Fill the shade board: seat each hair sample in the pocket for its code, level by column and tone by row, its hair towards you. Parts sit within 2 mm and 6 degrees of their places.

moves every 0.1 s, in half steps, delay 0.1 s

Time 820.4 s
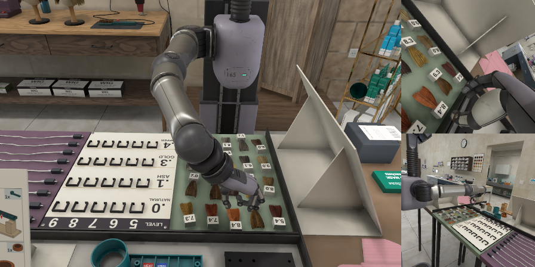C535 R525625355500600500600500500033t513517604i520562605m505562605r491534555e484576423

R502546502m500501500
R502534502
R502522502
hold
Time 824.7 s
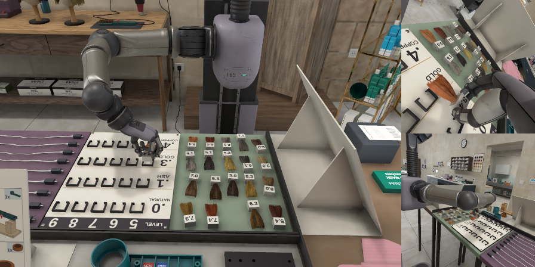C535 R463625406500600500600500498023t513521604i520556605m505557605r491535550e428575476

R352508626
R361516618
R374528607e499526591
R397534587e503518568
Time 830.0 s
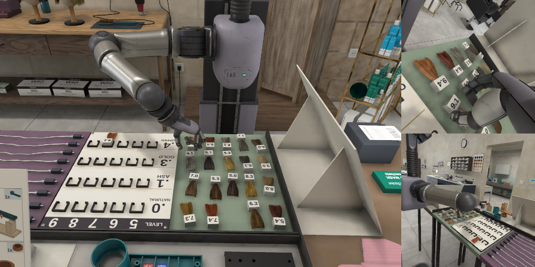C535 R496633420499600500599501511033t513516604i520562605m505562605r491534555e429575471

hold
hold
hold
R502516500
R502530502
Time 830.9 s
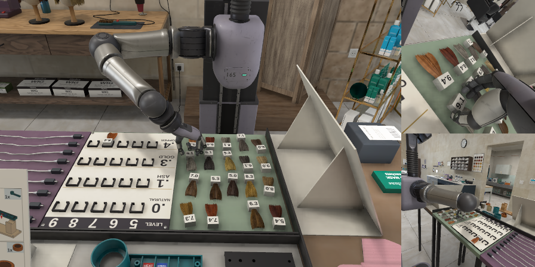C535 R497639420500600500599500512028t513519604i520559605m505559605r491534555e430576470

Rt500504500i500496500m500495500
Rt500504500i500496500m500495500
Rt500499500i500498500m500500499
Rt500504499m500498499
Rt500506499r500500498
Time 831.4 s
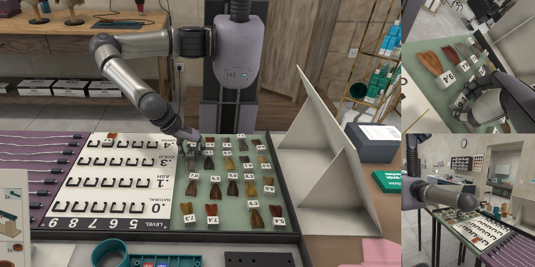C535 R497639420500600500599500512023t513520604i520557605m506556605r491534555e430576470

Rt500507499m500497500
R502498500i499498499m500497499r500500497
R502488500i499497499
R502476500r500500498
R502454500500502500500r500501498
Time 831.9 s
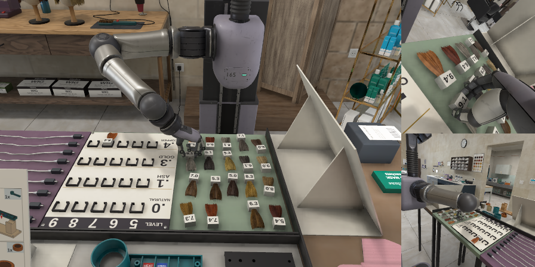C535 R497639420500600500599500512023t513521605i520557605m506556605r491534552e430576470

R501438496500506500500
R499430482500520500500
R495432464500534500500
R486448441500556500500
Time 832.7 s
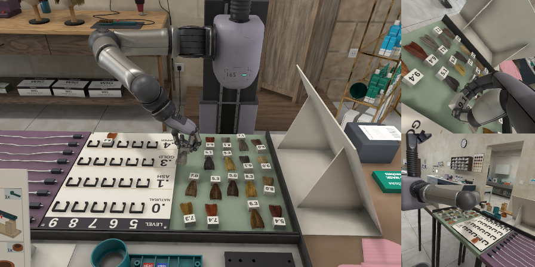C535 R493625406499600501595501469023t513521605i520557605m506556605r491535550e429573472

R425498397498610500500
R412498403498610500500
R403498411498612500500
R394498420498610500500
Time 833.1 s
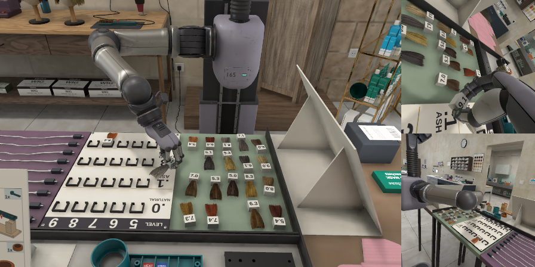C535 R481625391499600501563501423023t513521605i520557605m506556605r491535550e430573471

R387498429498612500500
R379498442498612500500
R375498455498612502500
R373498469498612502500
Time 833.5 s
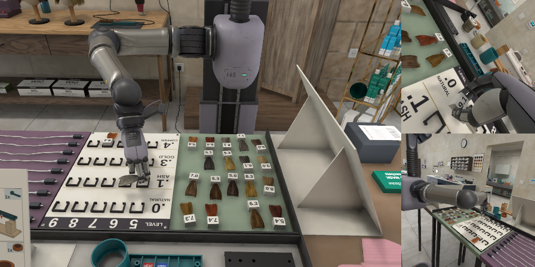C535 R464625380500600501511501401023t513521605i520557605m506556605r491535550e430572470

R374500483500612502500e503504490
R376498497500612502500e503502492
R378498509500612502500
R384498520500610502500
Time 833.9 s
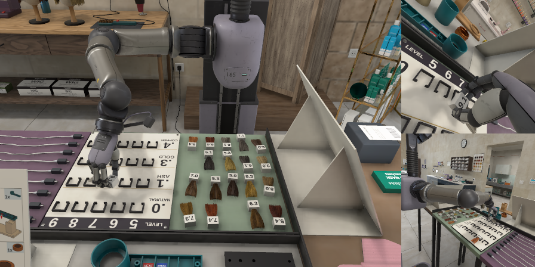C535 R445625377501600502454502411023t513521605i520557605m506556605r491535550e431572469

R391498531498610502500
R403502542500610502500
R414508548500608502500
R430520550500600502500
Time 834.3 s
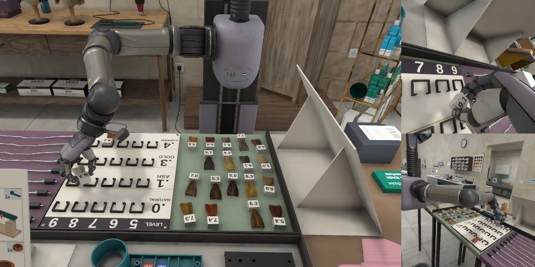C535 R428625382501600501413501451023t513521605i520557605m506556605r491535550e432571467

R446532548500586502500
R463534538500564502500
R476530528500544502500
R488520518500526502500
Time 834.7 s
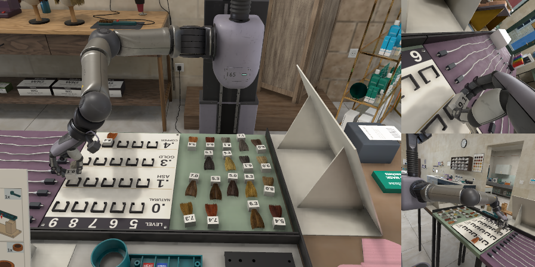C535 R420630388501600501400501492023t513521605i520557605m506556605r491535550e433571464

hold
hold
hold
hold
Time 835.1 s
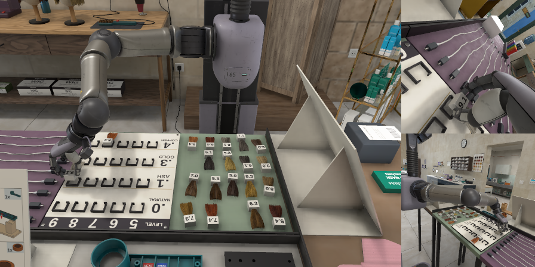C535 R418632390500600501400500501023t513521605i520557605m506556605r491535550e433571463

hold
R502508500502500498500
R502516500
R502522500502498498500
R502522502e500512498
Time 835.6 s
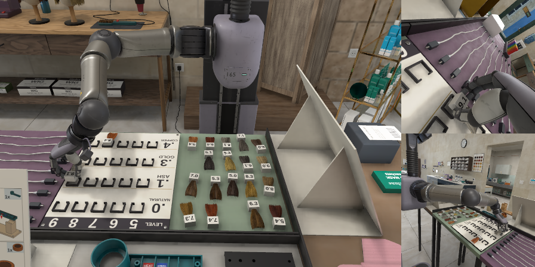C535 R418634390501600502400501500023t513521605i520557605m506556605r491535550e433572463

R502518502
R502514502500500500500t500505499i500499500m499498500r500500499
Rt500502500m500499500
R502508500t500499500i500501500m500501500r500500501
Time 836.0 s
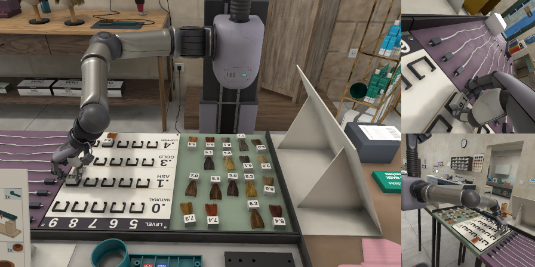C535 R419636390501600502400501500023t512521605i520557605m505557606r491535550e433573463

Rt500498500i500502500m501502500r500500501
Rt500497500i500504500m500504500
Rt501496500i500504500m500504500
Rm500504500r500500501
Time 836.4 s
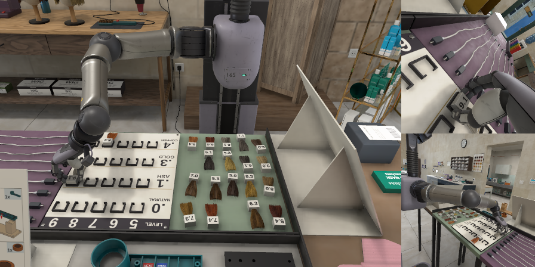C535 R419637390501600502400501500030t513518605i520560605m506560605r491535551e433573462

Rt500498500r500499503
Ri500501500r500499503
R502496502r500500503
R502488502r500500502
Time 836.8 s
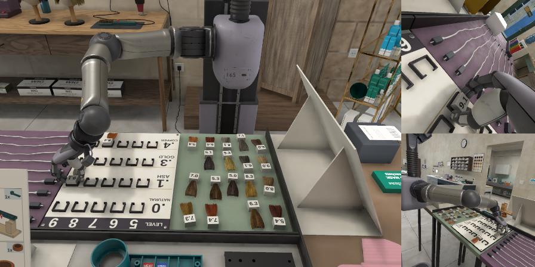C535 R419637390501600502400501500034t513516605i520562605m506563606r491534554e433573462

R504476501t500502500m500499500
R514458502500498500500i500499500
R531444504500496500500t500501500
R560440508500490498500
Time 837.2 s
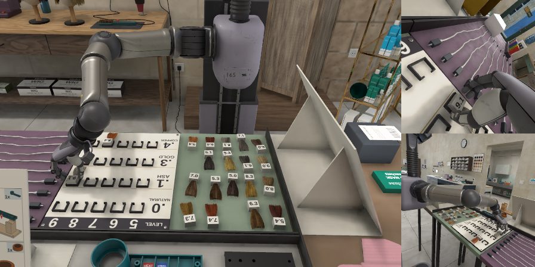C535 R420633390501600502400502499031t513518605i520562605m506562605r491534555e433572463

R590444512500486498500
R626458517500478498500
R652474519500472498500e505492491
R671488523500466498500e509496481
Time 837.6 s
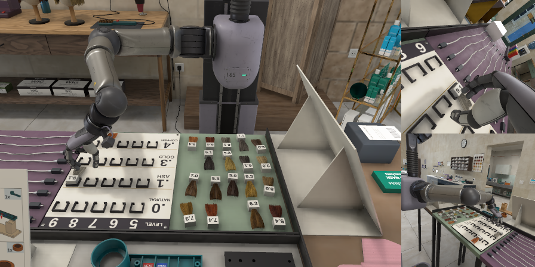C535 R436626392502600502401502490031t513517605i520561605m506562605r491534555e433570464

R679494523501462496500
R681498525501456496500
R683498523501452496500
R683498525501448496500
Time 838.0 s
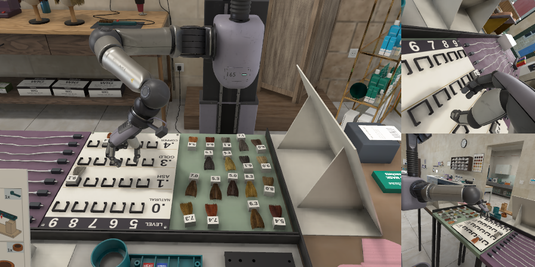C535 R463625395503600502405504469031t513517605i520561605m506562605r491534555e436568459

R683498525501446496500e547482433
R681500525501442496500
R681500525501438496500
R683500523501432496500
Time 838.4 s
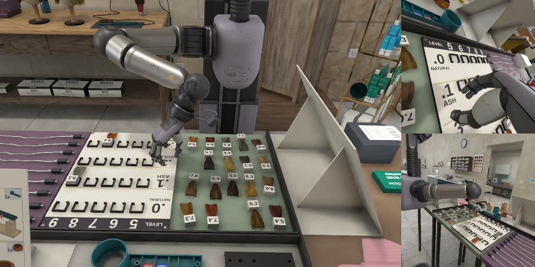C535 R490625398504600504418506442031t513517605i520561605m506562605r491534555e444565448

R683498523501430496500e586486423
R683498523504426497500e591488427
R683500525504422497500e595496430
R681506525504418497500
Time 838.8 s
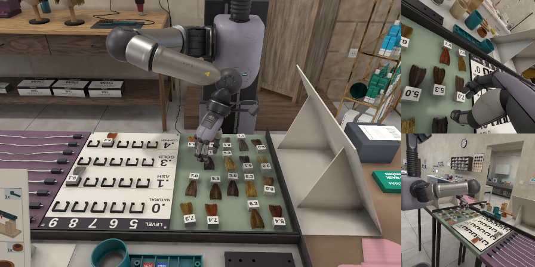C535 R517625402503600507446507416031t513517605i520561605m506562605r491534555e457562436

R679512523502416498500
R665526521502422498500
R642538519502430498500e585522460
R607542515502446498500
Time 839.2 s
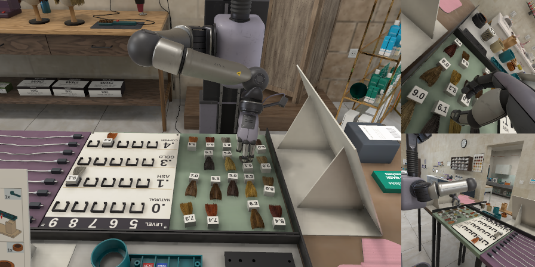C535 R543628405500600509484509402031t513517605i520561605m506562605r491534555e473562428

R574538510502460498500
R543526506
hold
hold
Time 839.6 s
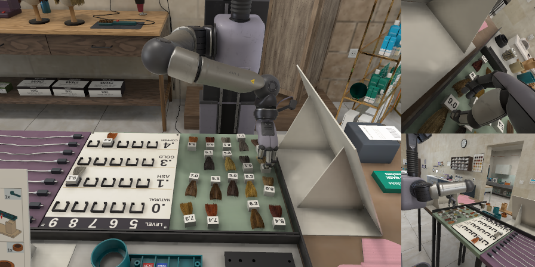C535 R552633406499600510501510401031t513517605i520561605m506562605r491534555e479566426

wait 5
R500500502
hold
hold
R500514502500498500500
R500526502
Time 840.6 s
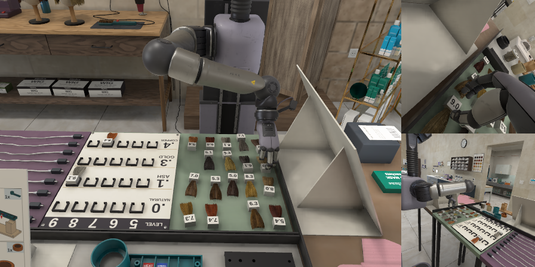C535 R552633406500600510502510401031t513517605i520561605m506562605r491534555e479566425

R500534502
R500532502t500505500i500496500m500495500
R500522502t500506500
R500512502i500495500m500494500
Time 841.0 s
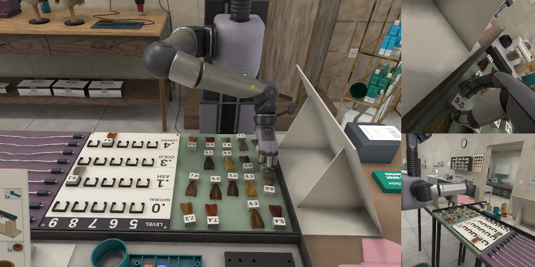C535 R552638406500599510503510401027t513520605i520559605m506559606r491534555e479568425

R500506502t500505500i500495500m500494500
Rt500505500i500495500m500494500
Rt500501499i500499500m500499499
Rt500506498i500499499m499498498
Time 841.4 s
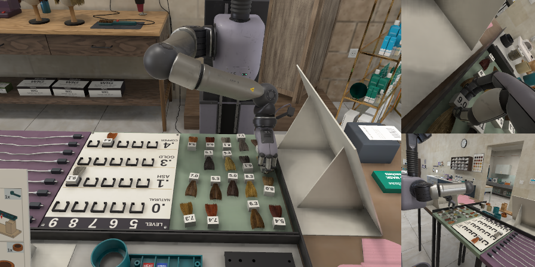C535 R552639406500600510503510401019t513523605i520555606m506554606r491534555e479569425

Rt500507498m499497498r500500498
hold
R500500500i500498500r500500497
R500490500
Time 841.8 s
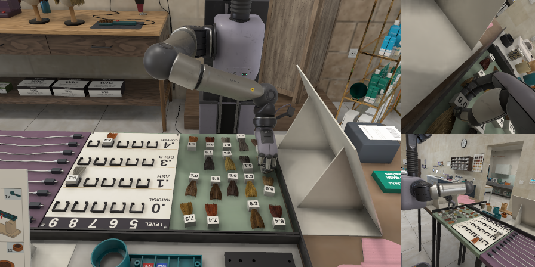C535 R552639406500600510503510401019t513523604i520555605m505555605r491534553e479569425

R500478500r500500498
R498456500
R492438499e481472511
R473430494r500501498e460472518
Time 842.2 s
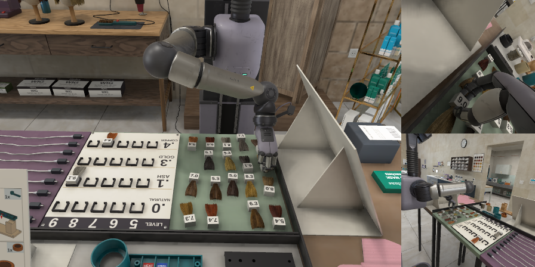C535 R552636406500600510503510401019t513524604i520555605m505555605r491534551e478566426

R448432487
R414448476
R382468466
R357484459500502500500e374504570
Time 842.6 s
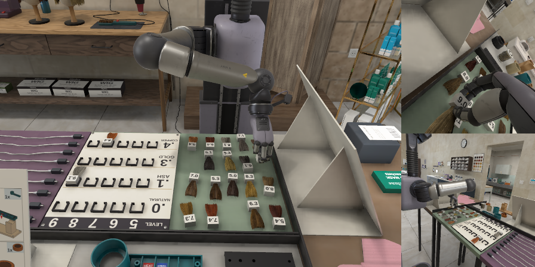C535 R543626404500600510503510401019t513524604i520555605m505555605r491535549e467562431

R340492456e370514585
R334496455e372522597
R330498455e387522603
R330500453e403524602
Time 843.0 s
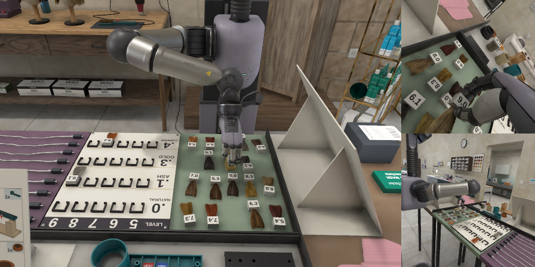C535 R520625397500599510502510401019t513524604i520555605m505555605r491535549e447565444

R330500453500502502500e415530601
R330500453
R330500453
R328500453
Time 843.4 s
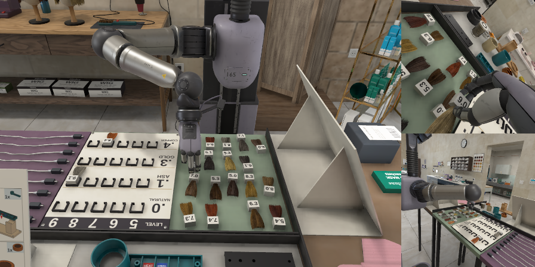C535 R494625389500599510501510401019t513524604i520555605m505555605r491535549e435569459

R328498453i499497499
R328498453500502500500
R328498453
R330498453
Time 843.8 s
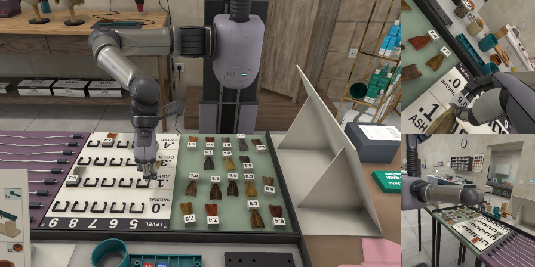C535 R468625382500599511501511401019t513524604i520555605m505555605r491535549e431571467

R330498451
R330502453e504510487
R334508455
R349520459
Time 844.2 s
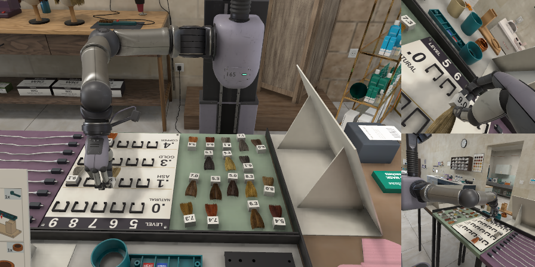C535 R442626375501599511500511401019t513524605i519555605m505555605r491535549e432572466

R368528464
R399532474498502502500
R431528481
R460518491
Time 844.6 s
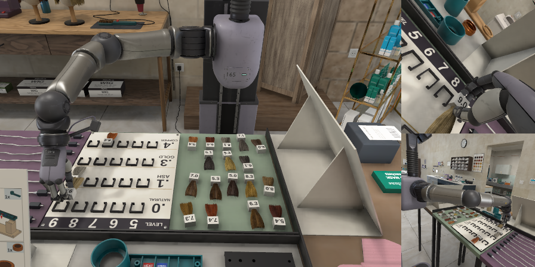C535 R422630369501599511500511401019t513524605i519555605m505555605r491535549e435574459

hold
R494502499
R500500500500500502500
hold
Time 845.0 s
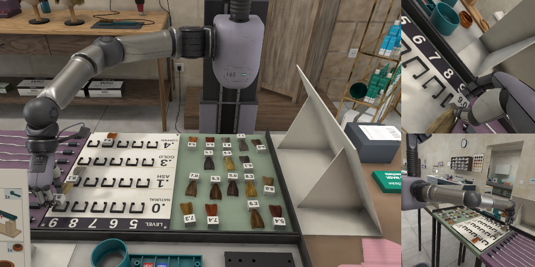C535 R418632368500599511500511401019t513524605i519555605m505555605r491535549e436575458

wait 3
R502496502
R504496501
hold
hold
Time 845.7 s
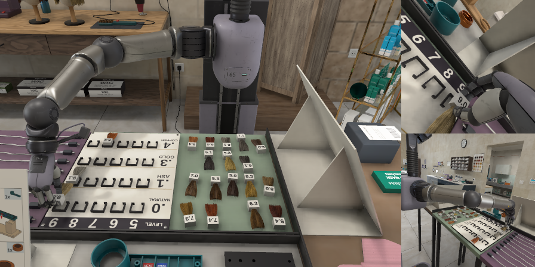C535 R419632368500599511500511401019t513524605i519555605m505555605r491535549e436575458

Rt499506498
hold
hold
R502506502500498498500
R503516504497498496500
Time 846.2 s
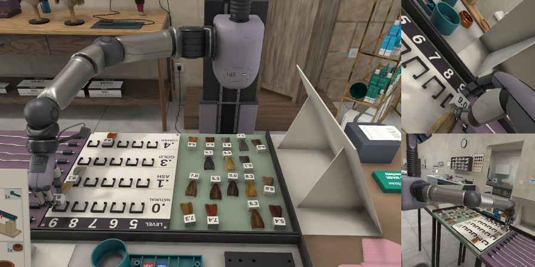C535 R419632368500599511500511401019t512523604i519555605m505555605r491535549e436575458

R503522504
R502522502
R502518502
R502514502t500504500i500498500m500498500
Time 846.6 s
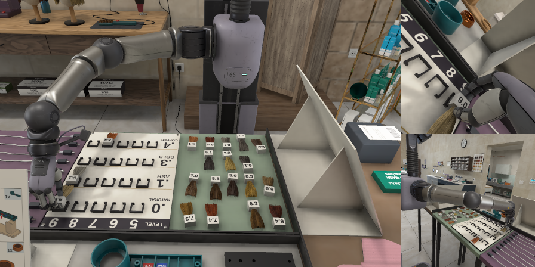C535 R419635368501599510501510401019t512523604i519555605m505555605r491535549e436576458

R502508502t500501500i500499500m500499500
R500506502t500499500i500501500m500501500
Rt500498500i500502500m500502500
R502500502t500497500i500504500m500504500
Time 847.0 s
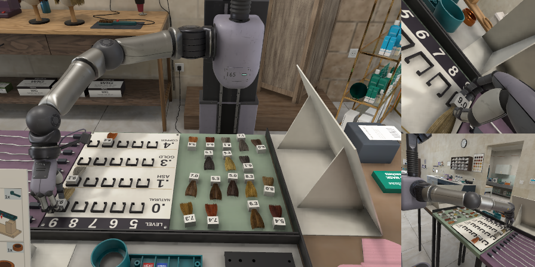C535 R419637368501599510501510401021t512522604i520556605m505556605r491535549e436576457

Rt500496500i500504500m500504500
hold
hold
hold
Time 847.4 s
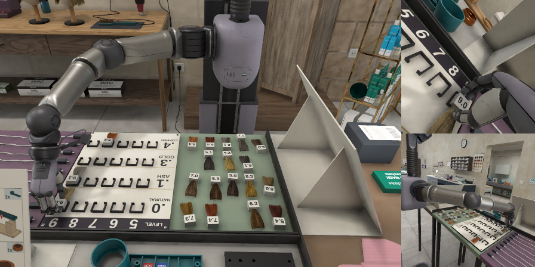C535 R419637368501599510501510401029t512518604i520560605m505560605r491535549e436577457

R502488502
R504478501500498500500t500497500i500502500m500503500r500500501
R514458502500494500500r500499503
R529446504500488500500t500498500i500502500r500499504
R556440508498476500500r500499504
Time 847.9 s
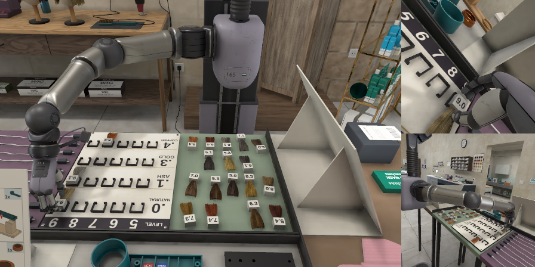C535 R419634368501599510502510401033t512516604i520561605m505562605r491534551e435575458

R585446512498464500500r500500503e487488524
R618460520496450501500t501500500e484496532
R643476524496440501500r500500501
R656486533494432499500
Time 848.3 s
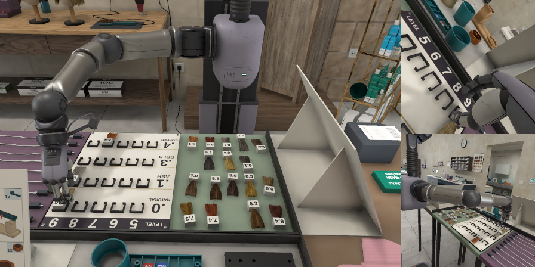C535 R432626370499600509521509403034t512516604i520562605m505563605r491534555e433573462

R663494540496428499500
R666496545495426497500
R665498552495424497500
R664498558495422497500
